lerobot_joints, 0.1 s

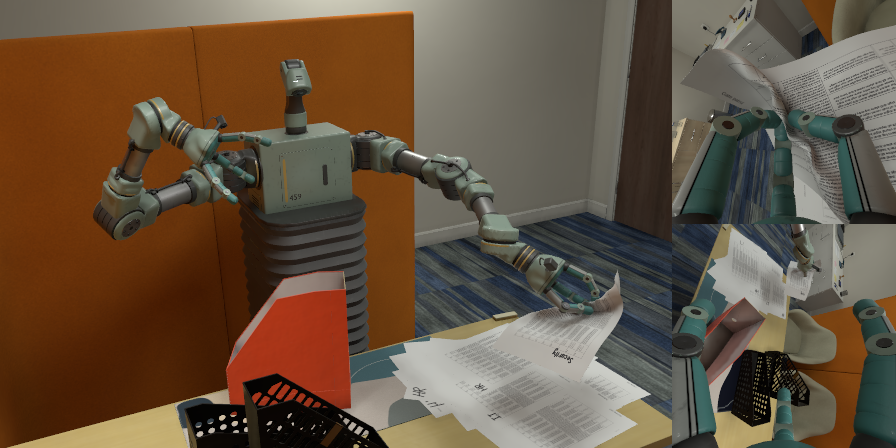R joints 77 61 -19 109 -102 108 -157, 442 -259 550, 43 74 -53, 89 -22 41, 142, tips 0 -82 147, 71 41 147, -71 41 147. L joints 91 17 -119 39 -148 55 -34, 842 357 259, 74 48 -47, 40 -88 -27, 1, tips 0 14 143, 9 -5 143, 2 0 144. Torso joints 368. Camera 1795 -607 928, -87 35 -34, 39 92 -4
{"right_j1.pos": 76.8, "right_j2.pos": 60.6, "right_j3.pos": -19.3, "right_j4.pos": 109.0, "right_j5.pos": -101.5, "right_j6.pos": 108.4, "right_j7.pos": -156.6, "right_grip.pos": 100, "right_thumb_x.pos": 0.0, "right_thumb_y.pos": -81.8, "right_thumb_z.pos": 146.7, "right_index_x.pos": 70.7, "right_index_y.pos": 40.8, "right_index_z.pos": 146.7, "right_middle_x.pos": -70.7, "right_middle_y.pos": 40.8, "right_middle_z.pos": 146.7, "left_j1.pos": 90.9, "left_j2.pos": 17.4, "left_j3.pos": -119.1, "left_j4.pos": 38.7, "left_j5.pos": -148.2, "left_j6.pos": 55.4, "left_j7.pos": -34.5, "left_grip.pos": 1, "left_thumb_x.pos": 0.0, "left_thumb_y.pos": 13.5, "left_thumb_z.pos": 143.4, "left_index_x.pos": 9.4, "left_index_y.pos": -5.0, "left_index_z.pos": 142.6, "left_middle_x.pos": 1.7, "left_middle_y.pos": -0.3, "left_middle_z.pos": 143.9, "t1.pos": 368.2}

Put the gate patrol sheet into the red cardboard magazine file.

{"right_j1.pos": 77.9, "right_j2.pos": 59.5, "right_j3.pos": -20.4, "right_j4.pos": 108.3, "right_j5.pos": -102.8, "right_j6.pos": 108.6, "right_j7.pos": -154.3, "right_grip.pos": 97, "right_thumb_x.pos": 0.0, "right_thumb_y.pos": -73.8, "right_thumb_z.pos": 146.7, "right_index_x.pos": 63.7, "right_index_y.pos": 36.8, "right_index_z.pos": 146.7, "right_middle_x.pos": -63.7, "right_middle_y.pos": 36.8, "right_middle_z.pos": 146.8, "left_j1.pos": 93.0, "left_j2.pos": 20.2, "left_j3.pos": -119.1, "left_j4.pos": 45.5, "left_j5.pos": -148.8, "left_j6.pos": 56.9, "left_j7.pos": -32.7, "left_grip.pos": 24, "left_thumb_x.pos": 0.0, "left_thumb_y.pos": -13.0, "left_thumb_z.pos": 125.7, "left_index_x.pos": -21.2, "left_index_y.pos": 11.9, "left_index_z.pos": 114.6, "left_middle_x.pos": 33.7, "left_middle_y.pos": 19.5, "left_middle_z.pos": 106.8, "t1.pos": 368.2}
